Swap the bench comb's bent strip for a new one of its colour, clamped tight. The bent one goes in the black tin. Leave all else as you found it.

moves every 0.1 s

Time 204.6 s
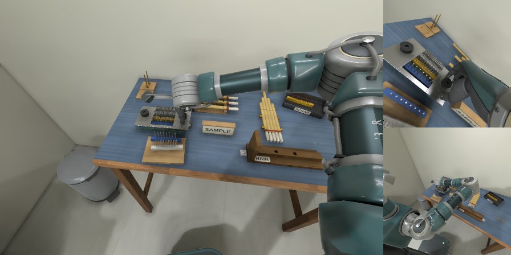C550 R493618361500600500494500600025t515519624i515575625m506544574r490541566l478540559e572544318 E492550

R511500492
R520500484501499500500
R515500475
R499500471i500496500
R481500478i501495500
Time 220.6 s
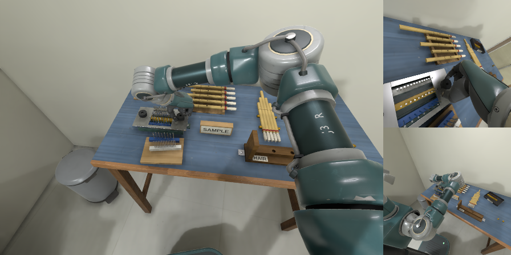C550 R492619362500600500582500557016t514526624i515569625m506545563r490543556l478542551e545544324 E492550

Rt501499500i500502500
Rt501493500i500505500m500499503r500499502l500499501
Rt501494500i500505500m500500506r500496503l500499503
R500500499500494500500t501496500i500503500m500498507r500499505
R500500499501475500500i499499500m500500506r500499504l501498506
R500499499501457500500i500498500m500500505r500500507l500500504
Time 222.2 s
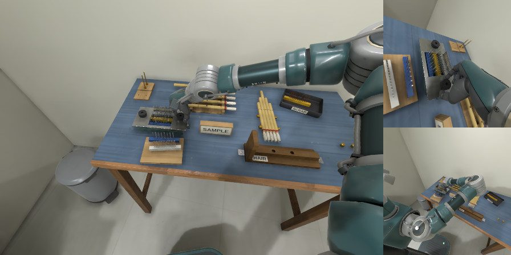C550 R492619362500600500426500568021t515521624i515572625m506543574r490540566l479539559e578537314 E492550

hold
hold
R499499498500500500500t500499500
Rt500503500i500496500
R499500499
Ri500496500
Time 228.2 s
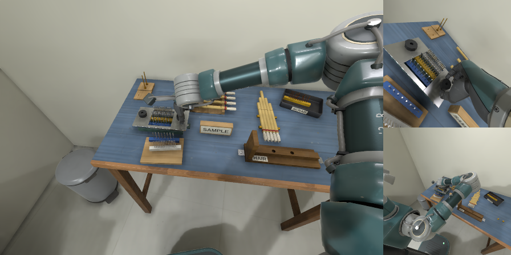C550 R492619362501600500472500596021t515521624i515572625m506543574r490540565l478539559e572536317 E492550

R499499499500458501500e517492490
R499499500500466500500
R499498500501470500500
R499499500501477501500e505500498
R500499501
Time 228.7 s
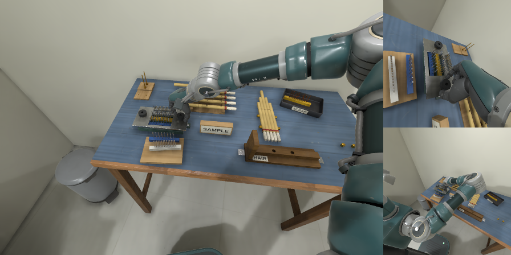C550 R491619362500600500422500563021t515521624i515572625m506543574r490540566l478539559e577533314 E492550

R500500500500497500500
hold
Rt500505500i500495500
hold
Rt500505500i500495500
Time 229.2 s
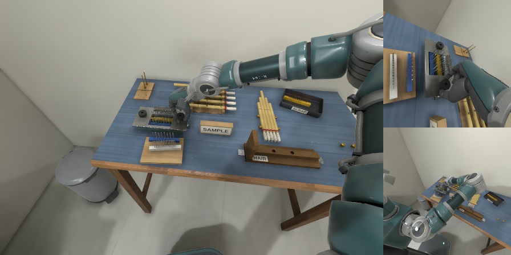C550 R492619362500600500421500561017t515524625i515569625m506543574r490540566l478539559e577534314 E492550

Rt500499500i500495500
Rt500501500i500499500
Rt502519495i503482495m500500499r500500499l501500499
Rt504536486i506468486m500500497r500500497l501500497
Rt505542481i507462481
Rt505542480i507462479m500500497r500500497
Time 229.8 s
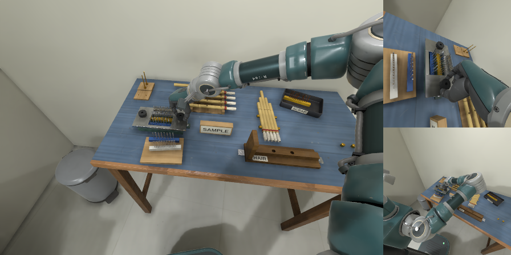C550 R492619362500600500420500561012t514527624i515565625m507543571r490540563l479539557e577534314 E492550

R499499499t507545477i509459476m500500497r500500497l501500497
Rm500500497
Rm500500497r500500497
Rm500500497r500500497l500500498
R498499499500502500500
R498499499500511500500m500500497r500501497l500501498e500503501
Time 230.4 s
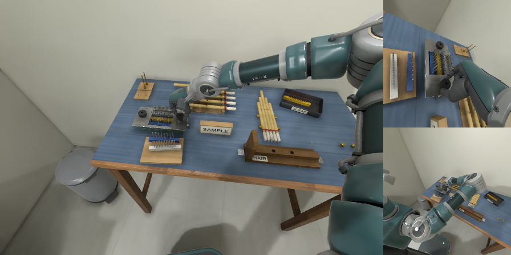C550 R491619362500600500422500562012t514528624i515566625m507543566r491540559l479539553e576534314 E492550

R499499499500522500500e499505502
R499499499500529500500
R498499499500531500500m500501498r499501499l500501499
R498499500501531500500
R498499500501531500500
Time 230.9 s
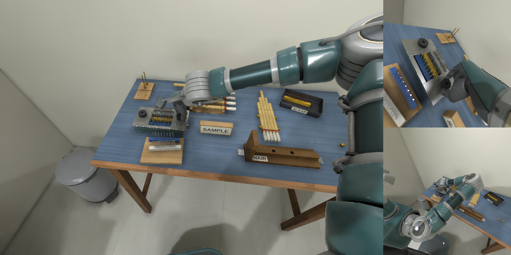C550 R492619362500600500461500592012t513528624i515566625m507544563r490541557l479541551e574536316 E492550

R498499500500530500500m500501499r500502499l500501499
R498499500500530500500
R499499500500530500500
R499499500500531500500
R499499500500531500500
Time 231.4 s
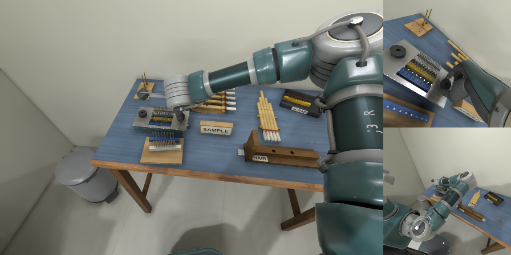C550 R492619362499600500512500599012t512528624i515566625m507545563r490543556l478542551e565537319 E492550

R499499499500530499500t511543477e471500507
R499499499500530499500
R499499500499531500500
R499499500499531500500
R499499500500530500500
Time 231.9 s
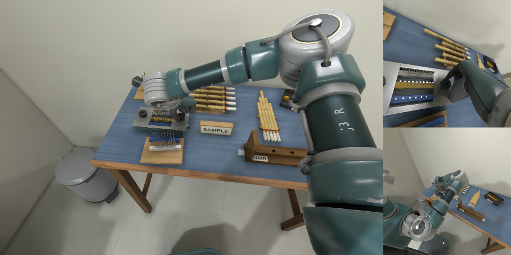C550 R492619362499600500560500580013t513528624i515566625m507545563r490543556l478542551e552538322 E492550

R499499500500530499500
R499499500500529500500
R499499500499519500500
hold
R499499499500502500500
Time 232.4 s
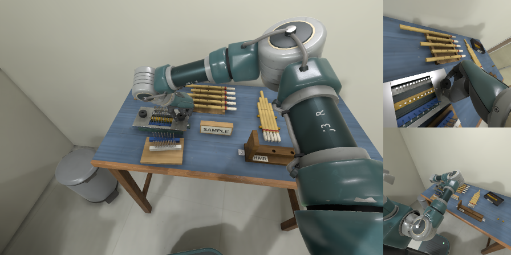C550 R492619362500600500582500558012t513528624i515567625m507545563r490543556l478542551e544541323 E492550

hold
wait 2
Rt506524492i504476492
Rt499500500i500499500
Rt500499500i500501500
Rt500499500i499502500
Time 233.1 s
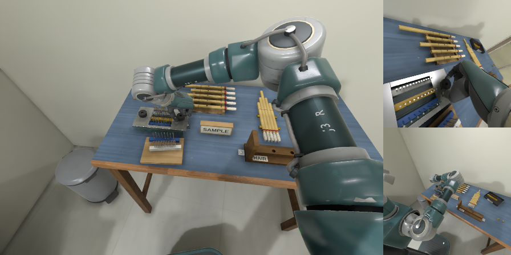C550 R492619362500600501582500557016t512526624i515569625m507545563r490543556l478542551e544541323 E492550

Rt501499500i500502500
Rt501499500i500502500
Rt502494500i500505500m500499504r500499504l500499503
Rm500498507
Rt501497500i500502500m500499508r500498507l501498506
Rt501500500i500499500m500499507l500499503
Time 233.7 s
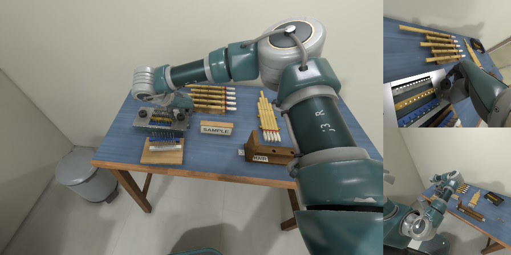C550 R492619362500600500582500557023t514520624i515574625m507544570r490541561l479540555e544541323 E492550

R499500499500489500500m500500505r500500503
R500500500500469500500r500500502l500500502
R500499499500453500500r500500502
R500498499501447500500e542487491
R499499498501446500500r500500502l500500502
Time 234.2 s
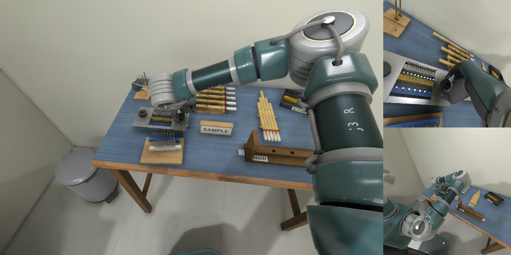C550 R492619362499600500531500595022t515521624i515573625m507543574r490541565l478540558e556537321 E492550

R499499499501446500500r500499501
R499500499500446500500
R500499499500446500500
R500499499501451500500l501499501e527497488
R499499500501461501500e511489492
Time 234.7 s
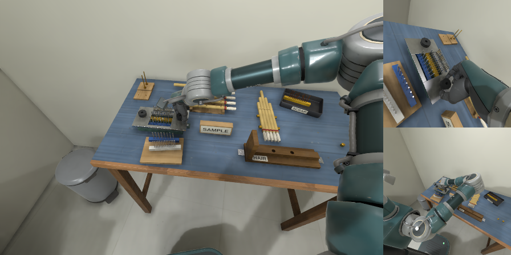C550 R491619362500600500445500584022t515521624i515573625m507543574r490540566l479539560e575536315 E492550

R499499500500468500500
R499499500500472500500
R499499500501480501500
hold
hold
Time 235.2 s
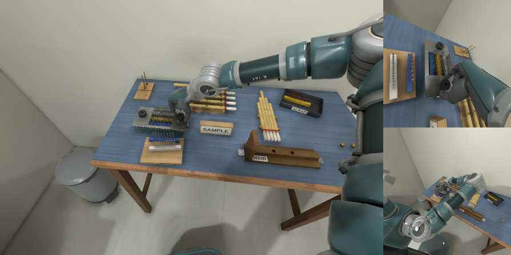C550 R491619362499600500420499561022t515521624i515573625m507543574r490540566l479539560e577534314 E492550

Rt500501500
Rt500504500i500496500
hold
Rt500504500i500496500
Rt500499500i500496500
Ri500496500
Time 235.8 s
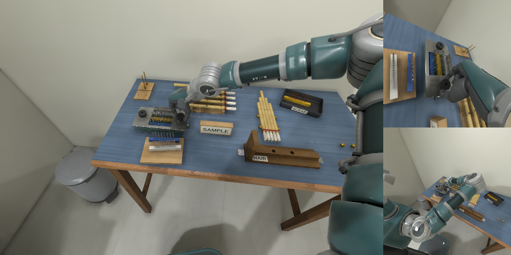C550 R491619362499600500421499561017t515524624i515568625m507543574r490540566l479539560e577534314 E492550

Ri500496500
Ri500496500
Rt500505499i500495499
Rt502524493i503478492m500500498r500501498l500501498
Rt504540484i507464481m500500497r500500497l501500497
Rt506545478i509458475
Rt506543479i509459476m500500497r500500497l501500497
Rt506544478i509458475m500500497r500500497
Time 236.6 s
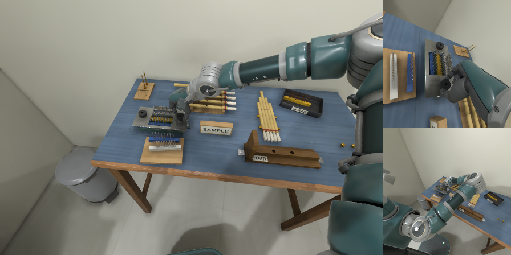C550 R491619362499600500421499561012t515527624i515564625m507544571r490540563l479539557e577534314 E492550

R499499499m500500497l500500497
Rm500500497r500500497l500500498
hold
Rm500500497r500501497l500501498
R499499499500504499500
R499500498499515499500m500500497l500501498e500503501
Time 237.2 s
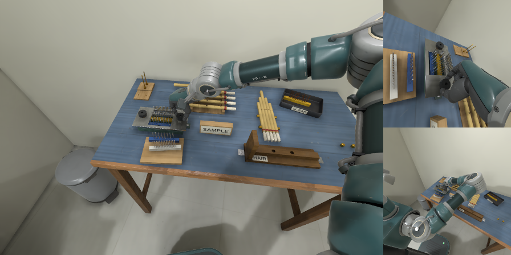C550 R491619362500600500422500562012t515527624i515565625m507544565r491541558l479540553e576533314 E492550

R499500498500524500500m500501498r499501499
R500500499500529500500
R500499500500530500500
R500499500500531500500m500501499r500501499l500501499
R500499500500531500500
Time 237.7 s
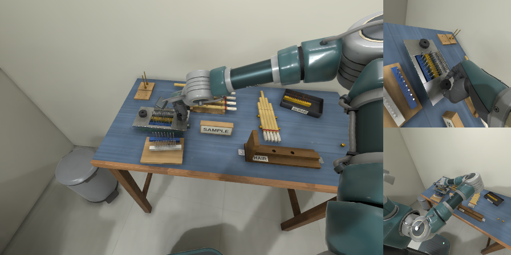C550 R492619362500600500458500591012t509528623i516564625m507545563r490541557l479541552e574535316 E492550

R500499500500531500500t513542479r500501499
R500499499500528500500
R500499499500521500500t515543478r500501499
R500499499500514499500
R500499499500510499500
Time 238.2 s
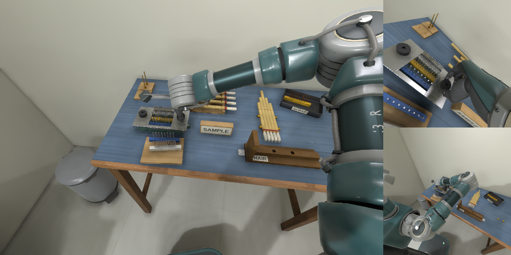C550 R492619362499600501498499600012t511527623i516564625m507545562r490543556l478542551e566536318 E492550

R500499499500510500500
R500499499500510500500
R499499499500510500500
R499499499499511500500
R499499499499511500500t514543478i508458476
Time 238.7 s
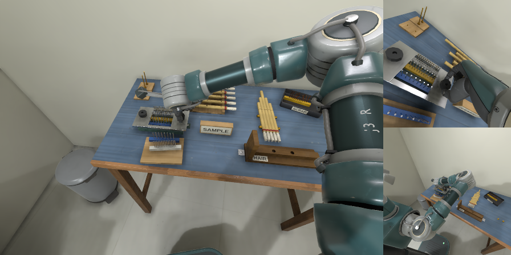C550 R492619362499600500515500599012t511527623i516564625m507545562r490543556l478542551e562536320 E492550

R499499498500510499500
R499499498500510499500
R499500498500510500500
R499500499500513500500
R499499499500520500500
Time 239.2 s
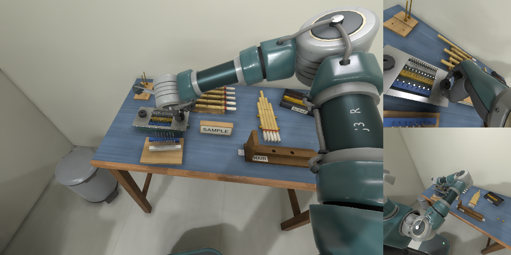C550 R492619362500600500533500594013t514527624i516565625m507545562r490543556l478542551e558537321 E492550

R498500499500524500500
R498500499500520500500
R498499499500514500500
R499499499500511500500e490500501
R499499499500510500500
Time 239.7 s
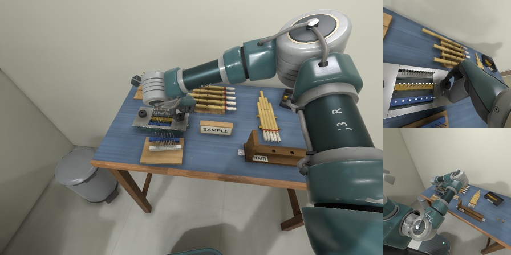C550 R492619362500600500560500580013t514527623i515565625m507545562r490543556l478542551e550538322 E492550

R498499499500510500500
R498500499500513500500
R498500499500521500500
R498499499500523500500
R498499499500515500500
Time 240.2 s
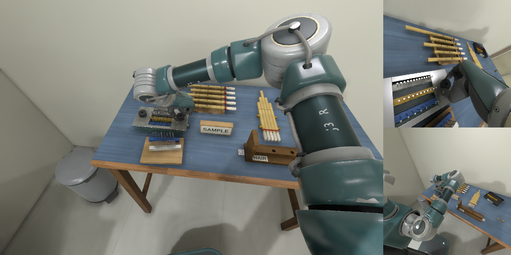C550 R492619362500600500579500561012t514528623i515565625m507545562r490543556l478542551e544539323 E492550

hold
hold
Rt511538482i508462481
Rt505517496i502483495
Rt500499500i500501500
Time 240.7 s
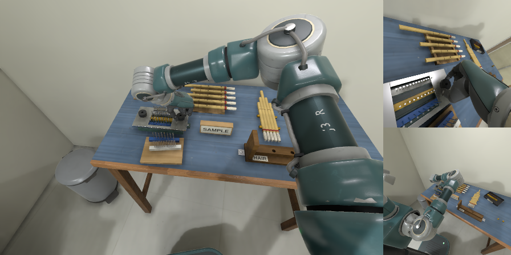C550 R492619362500600500582500557013t514527624i515565625m507545562r490543556l478542551e544540323 E492550

Rt500499500
Rt501499500i501502500
Rt501498500i500501500
Rt501495500i500503500m500500501r500500501
Rt501495500i500505500m500499505r500499502l500499501
